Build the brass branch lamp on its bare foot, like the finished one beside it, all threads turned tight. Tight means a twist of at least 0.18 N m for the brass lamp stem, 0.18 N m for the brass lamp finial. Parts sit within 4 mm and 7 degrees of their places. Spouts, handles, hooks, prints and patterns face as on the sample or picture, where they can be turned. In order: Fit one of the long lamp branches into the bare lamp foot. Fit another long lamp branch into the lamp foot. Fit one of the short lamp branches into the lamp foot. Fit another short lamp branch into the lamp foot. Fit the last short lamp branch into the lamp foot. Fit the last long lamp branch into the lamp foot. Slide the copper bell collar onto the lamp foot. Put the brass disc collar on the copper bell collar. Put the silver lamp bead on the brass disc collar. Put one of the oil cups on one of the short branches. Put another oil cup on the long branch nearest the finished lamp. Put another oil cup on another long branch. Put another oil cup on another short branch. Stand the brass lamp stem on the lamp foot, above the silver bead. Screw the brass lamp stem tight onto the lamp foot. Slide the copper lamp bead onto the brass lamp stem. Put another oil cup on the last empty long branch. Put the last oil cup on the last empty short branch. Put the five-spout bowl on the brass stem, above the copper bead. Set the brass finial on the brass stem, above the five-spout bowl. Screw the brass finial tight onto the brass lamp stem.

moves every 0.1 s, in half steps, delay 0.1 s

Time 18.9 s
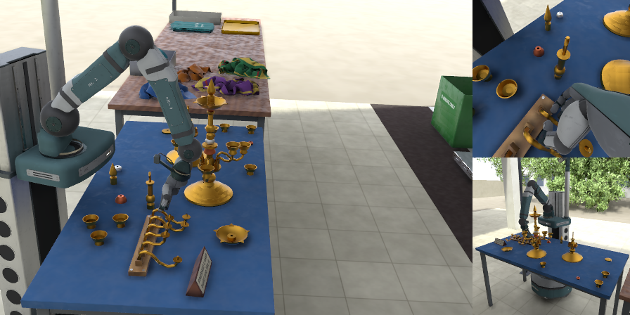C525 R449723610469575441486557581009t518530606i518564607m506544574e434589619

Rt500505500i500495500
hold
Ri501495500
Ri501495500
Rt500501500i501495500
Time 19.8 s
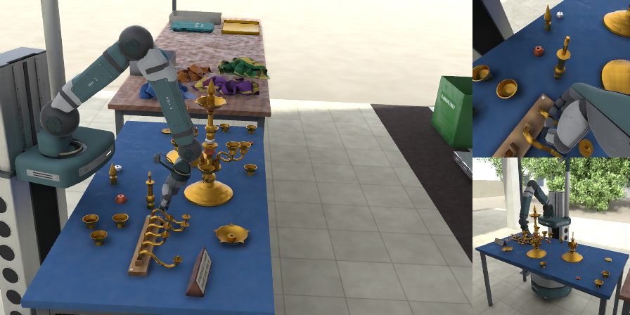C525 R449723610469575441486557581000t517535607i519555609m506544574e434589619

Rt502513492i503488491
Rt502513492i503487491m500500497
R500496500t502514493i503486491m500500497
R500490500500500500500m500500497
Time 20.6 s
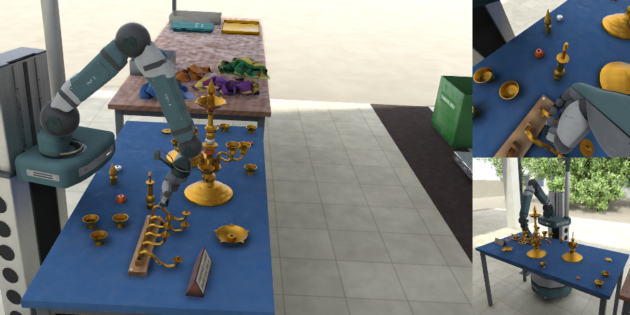C525 R449720610469575441486557581000t517537605i519555608m507544567e432587619

R500468500
R500474500m500500497
R500486500
hold
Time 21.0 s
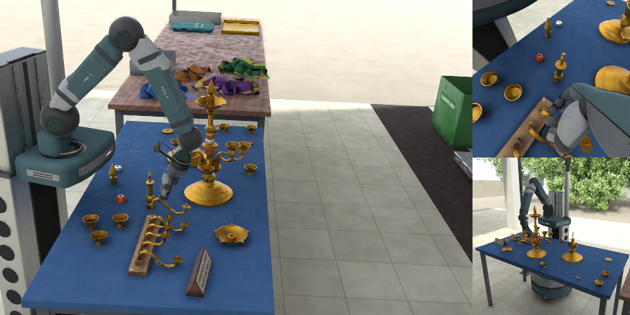C525 R450713610469575441486557581000t517537605i519554608m507544564e428583620

Rm500501499
hold
R500496500
R496488501500502500500
R493478504498506498500
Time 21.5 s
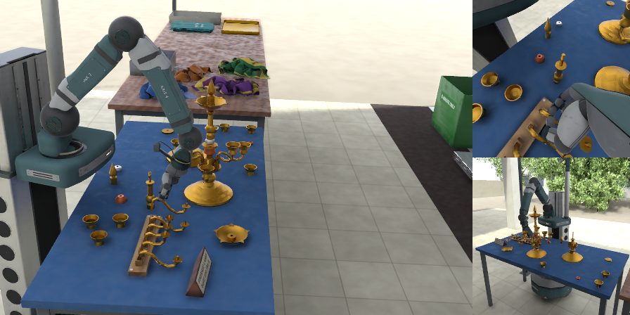C525 R450713610469575441486557581000t517537605i519554608m507545563e427583620

R487460507495512497500
R480440511493520495500
R472422521489530494500
R469410534484538493500
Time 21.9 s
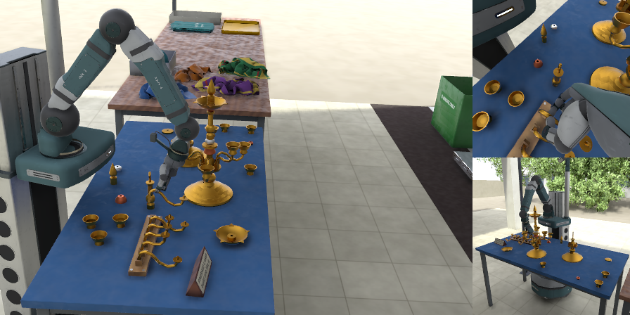C525 R447704612465574442494560580000t517537605i519554608m507545563e419577621

R473412553481548490500
R476420569481556488500
R485436581481558488500
R493452588483556487500
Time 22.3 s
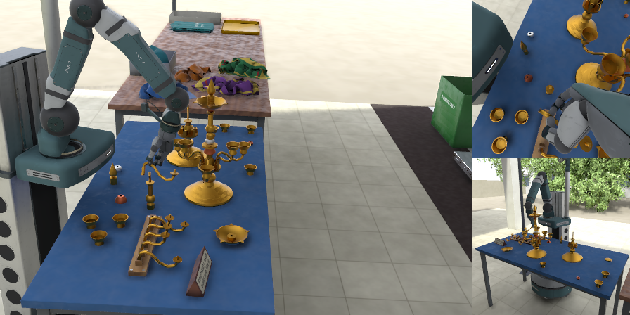C525 R440685623451569447526569567000t517537605i519554608m507545563e398568625

R502466592487556487500
R507476597489556486500t503512495i503485489
R515486603491554486500
R520492610495552485500
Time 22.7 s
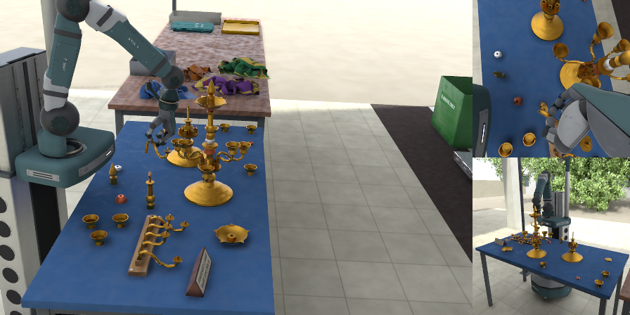C525 R439677645439570463556572542000t517537605i519554608m507545563e390566628

R523498614497550486500
R525502615499548488500
R530506616500546490500
R530508616502542491500
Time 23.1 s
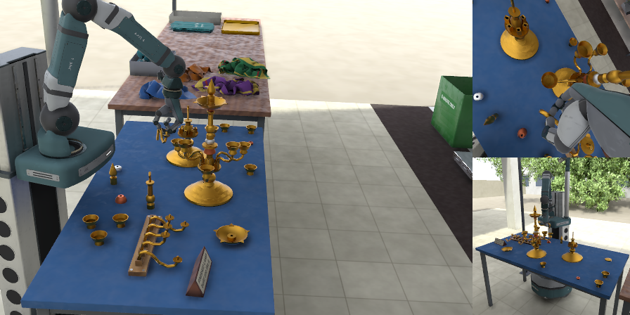C525 R444676674436576487575565511000t517537605i519554608m507545563e395568637

R530512616502538491500
R530514616504536491500
R532516618505534493500
R532516618505530495500
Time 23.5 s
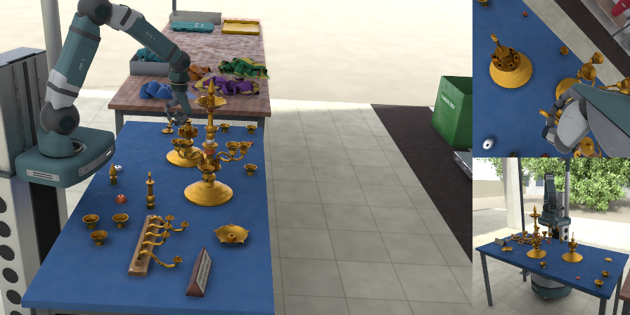C525 R449679697439579504578562492000t517537605i519554608m507545563e401572646

R529518614505528495500
R528522607505524495500
R522530583503518497500
R514536556503512497500
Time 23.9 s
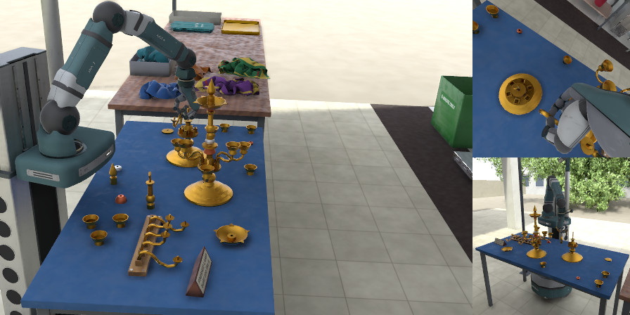C525 R456682722443580518577559478000t517537605i519554608m507545563e408581659

R508534529502506498500
R502528508
R500516500
hold
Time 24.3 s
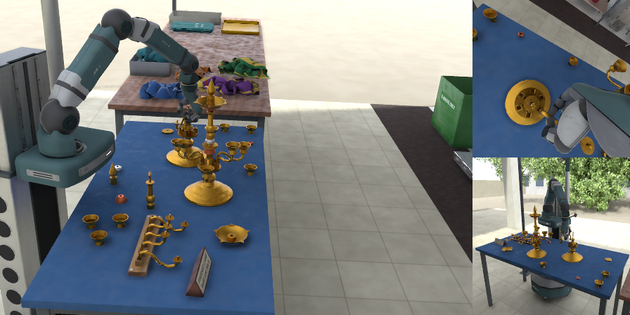C525 R458689730445581522576559474000t517537605i519554608m507545563e412586665

hold
Ri504485488
hold
R502502500
R502508502500502500500
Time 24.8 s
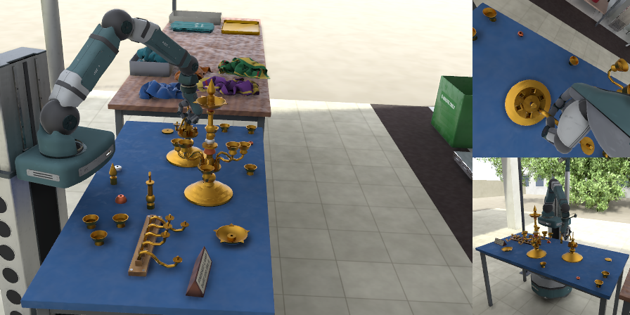C525 R458690730445581522576559474000t517537605i519554608m507545563e412586665

R502512502
R500512500
R500510500
R500508500
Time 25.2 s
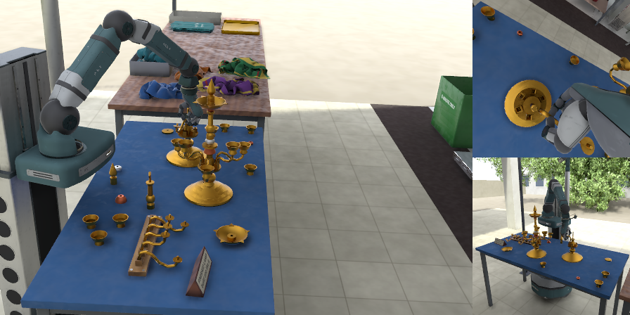C525 R458692731445581523576559474000t517537605i519554608m507545563e413587666

R500506498
hold
hold
hold
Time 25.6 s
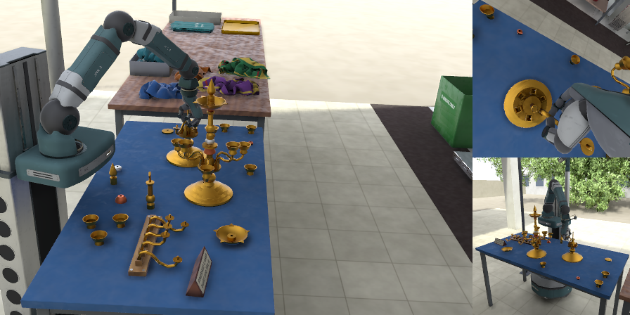C525 R458694731445581523576559474000t517537605i519554608m507545563e413588666

Rt504511495i504484487
hold
R500498498
hold
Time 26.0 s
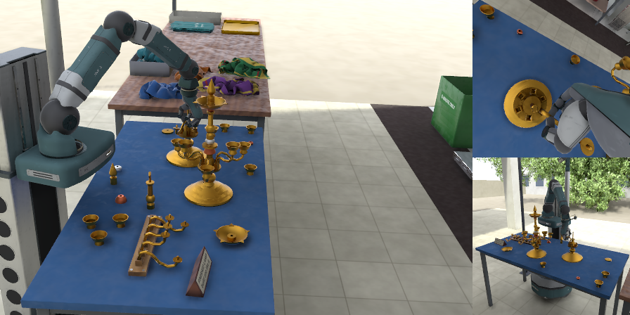C525 R458693731445581523576559474000t517537605i519554608m507545563e413588666

hold
R499502494
R498506492
R498508490
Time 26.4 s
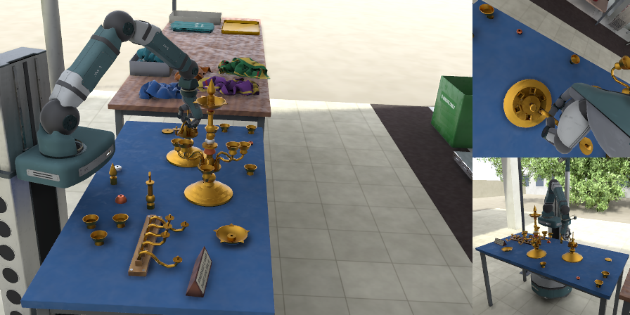C525 R458694730446581523576559474000t517537605i519554608m507545563e413588666

R496510491
R496512493
R497514495
R499514496
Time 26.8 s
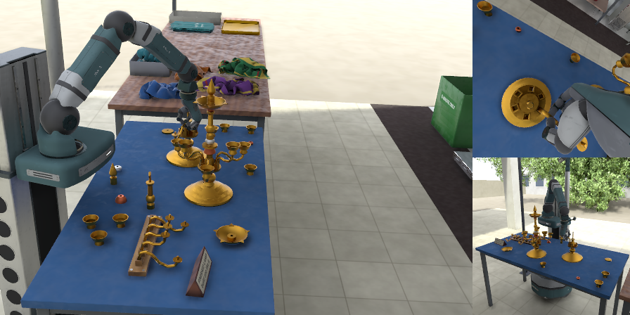C525 R458696729446581523576559474000t516537605i519554608m507545563e413588666

R500510498
R500506498
hold
hold
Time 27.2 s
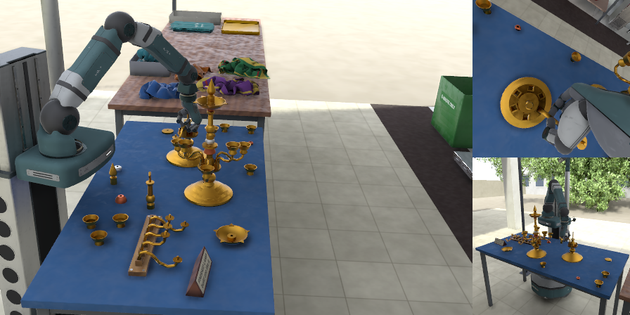C525 R458698728446581523576559474000t516536605i519554608m507545563e414588666

Rt506512497
Rt504509498i502488491
Rt502503499i501496497
Rt500499500i500501500
Rt500496500i499503500
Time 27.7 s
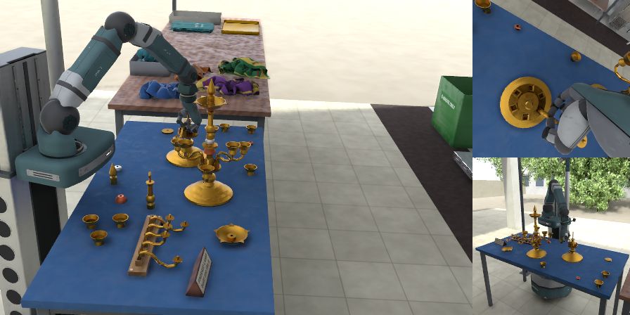C525 R458698728445581523576559474000t516536605i520554608m507545563e414588667

Rt500495500i499505499
Rt501494500i499510499m500499505
Rt501496501i498508500m500499506
Rt502499501i499504500m500500506
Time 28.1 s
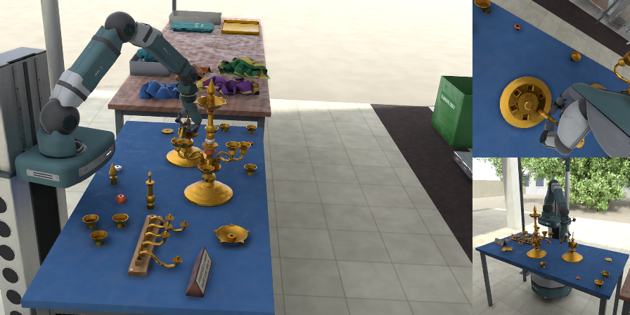C525 R458698728445581523576559474009t516529606i518563608m507544566e414589667

Rt501501501m500500506
Rm500500506
hold
hold
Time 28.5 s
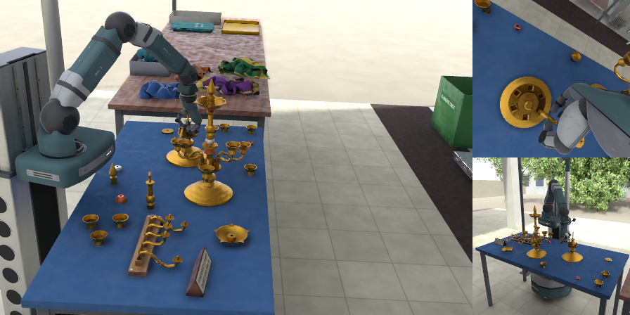C525 R458698728445581523576559474009t517530606i518564608m507544573e414589667

R500490500
R500478500
R500464498
R499456494500496500500
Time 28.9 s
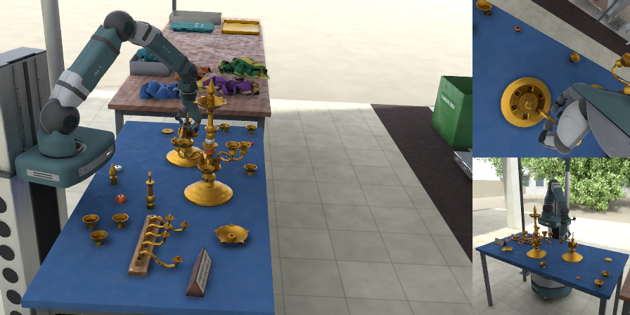C525 R458695728445581523576559474009t517530607i518564608m507544574e413588666

R493460479498480500500
R487466458495462503500
R481472434493444506500
R476480417493432508500t500499500i500501500
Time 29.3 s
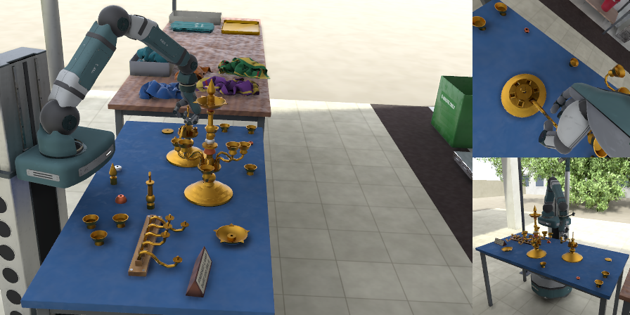C525 R455686721441580509579560488009t517530607i518564608m507544574e410583661

R471482404494424510500
R468482394494420511500
R468482390496420511500
R468486390499424513500
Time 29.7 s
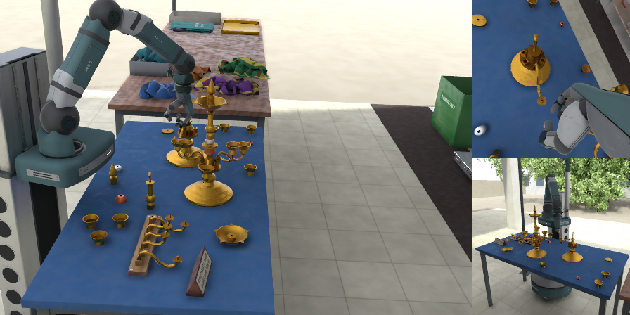C525 R449682698441576471569565530010t517530607i518565608m507544574e406577652

R469490388499430513500
R471492386501434514500
R475496385503440514500
R478500384505446513500
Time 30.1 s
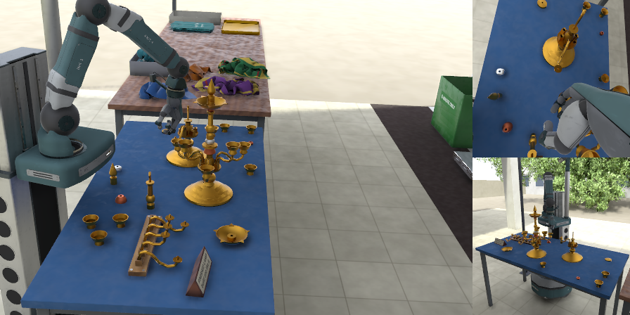C525 R443680672457572445539570560010t517529607i518565608m507544574e400571641

R483508385507452513500
R487514386506460511500
R494518389508468510500
R499524396508474508500
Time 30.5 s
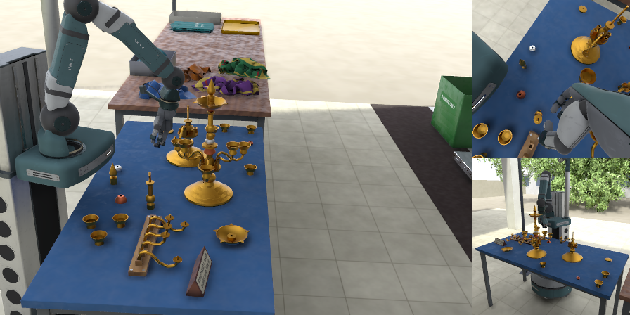C525 R440682645471572437510568573010t517529607i518565608m507544574e394567632

R507532402510480506500
R511540403509486504500
R518550404509490502500
R524560407509492502500
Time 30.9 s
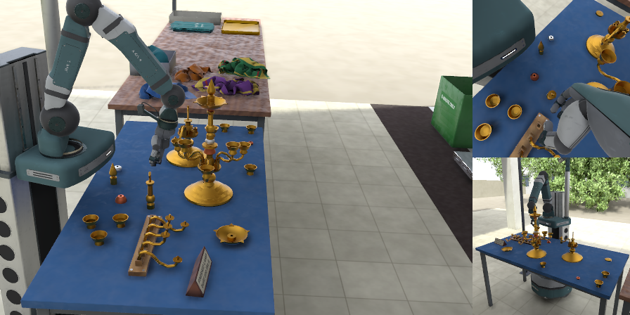C525 R442690621477576439497562578010t517529607i518565608m507544574e398568626

R530566412508496500500
R529568420506498499500
R522564444503498497500
R515558468502500498500
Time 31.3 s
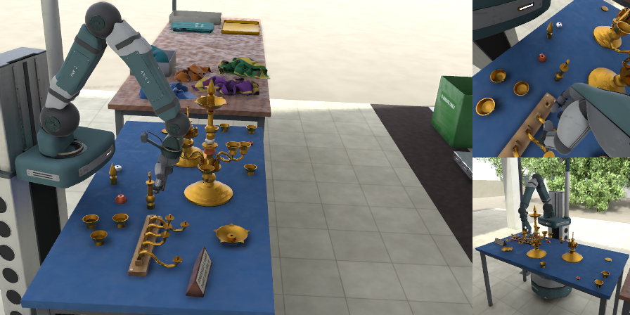C525 R448704602478579443494557582010t517529607i518565608m507544574e413574617

R509546486
R503532497
R500514502
R500504502
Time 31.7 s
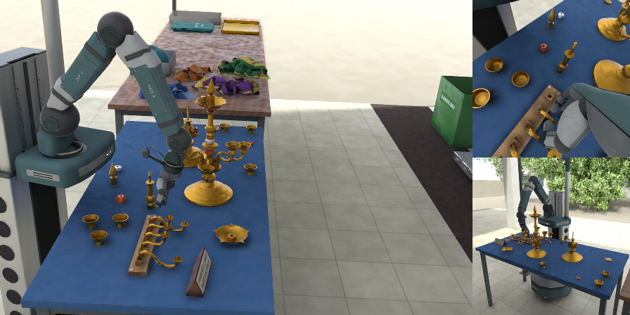C525 R449713599478579443494557582010t517529607i518565608m507544574e421579613

hold
hold
R500508500
R500518500
R500528500500498500500
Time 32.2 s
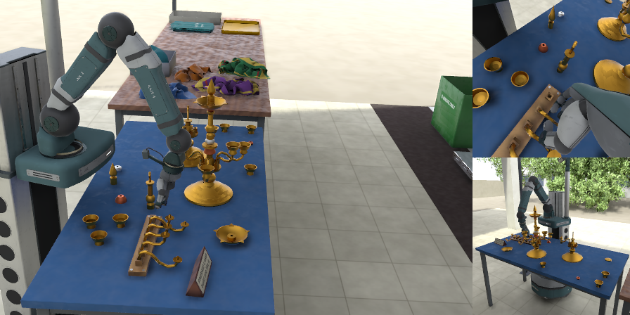C525 R449714599479579443495557582010t517529607i518565608m507544574e422580613

R500534500
R500528500
R500522498
R500518498
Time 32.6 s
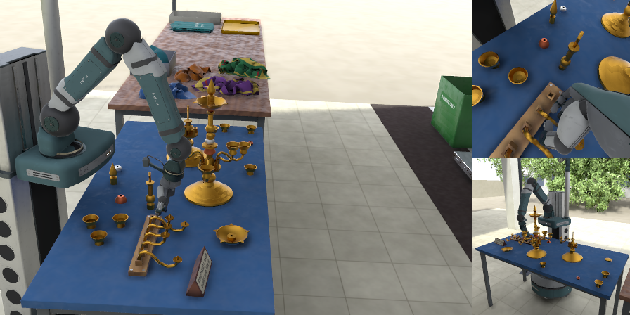C525 R449720599479580443494557582010t517529607i518565608m507544574e427584612

R500514498
R500506498
hold
Rt500505500i500495500
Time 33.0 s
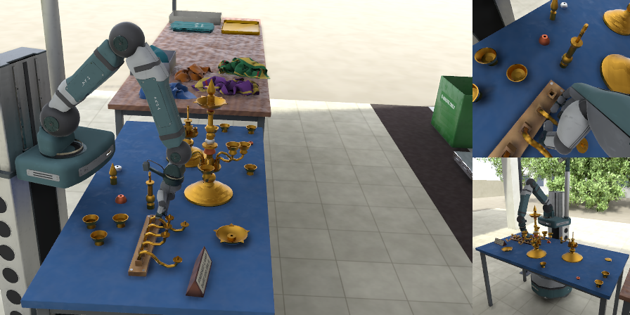C525 R449723599479580443494557582010t517529607i518565608m507544574e429586612

hold
Ri501495500
Ri501495500
Ri501495500
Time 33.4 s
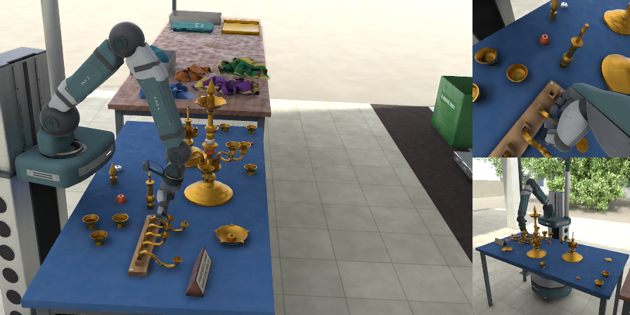C525 R449723599479580443494557582003t517534607i518560608m507544574e429586612

Rt500501500i500495500
Rt500502500i500495500
Rt501499499i500499499
Rt501505496i501495496m500500499
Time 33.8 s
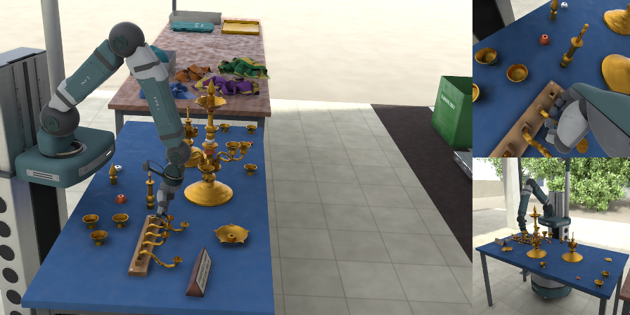C525 R449723599479580443494557582000t517535607i518556609m507544574e429586612

Rt502511493i502490492m500500497
Rt502515492i503486491
R500496500t502513493m500500497
R500490500t502514493i503485491m500500497
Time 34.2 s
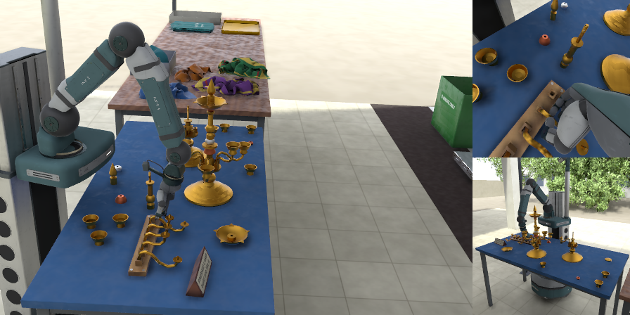C525 R449723599479580443494557582000t517536605i519555608m507544571e429586612

R502484500i503485490m500500497
R500480500m500500497
R500474500m500500497
R500466500
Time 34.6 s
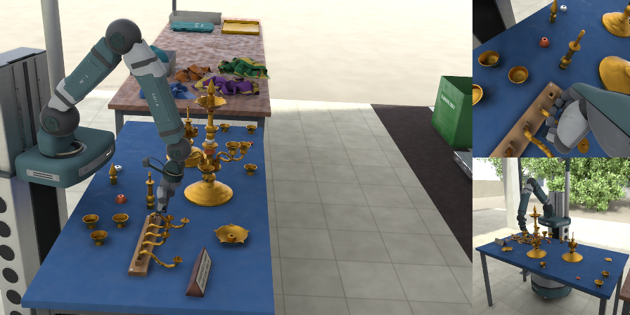C525 R449719599479580443494557582000t517537605i519555608m507544568e427584612

R500468500t502512494m500500497
R500474500
R500486500
Ri503485489m500501498
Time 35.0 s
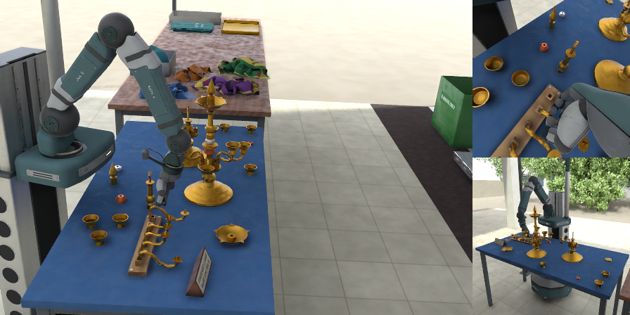C525 R449713599479580443494557582000t517537605i519555608m507544565e422580613

hold
hold
hold
R501488504
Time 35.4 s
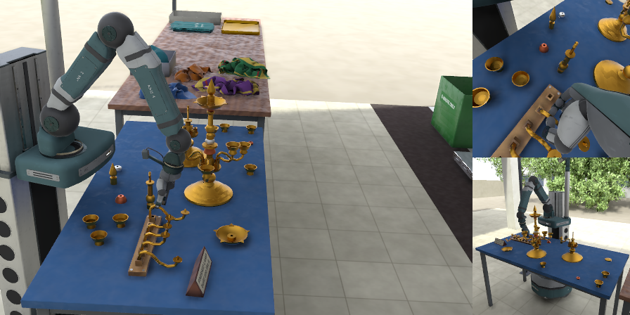C525 R449713599479580443494557582000t517537605i519555608m507545563e422580613

R498474511
R496452519
R493430526498500500500
R492410537498500500500
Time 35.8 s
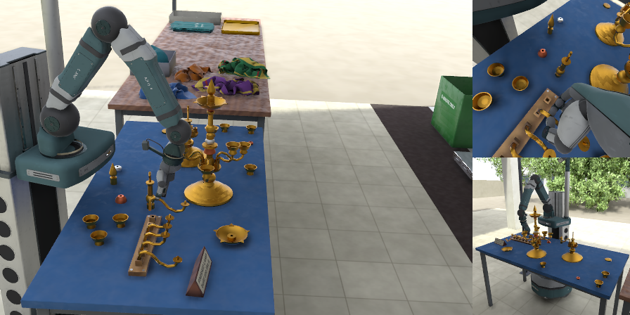C525 R449705602479579443494558582000t517537605i519555608m507545563e417576615

R492394545496500501500
R491388551496500501500
R491388553496500501500
R492388557496500501500
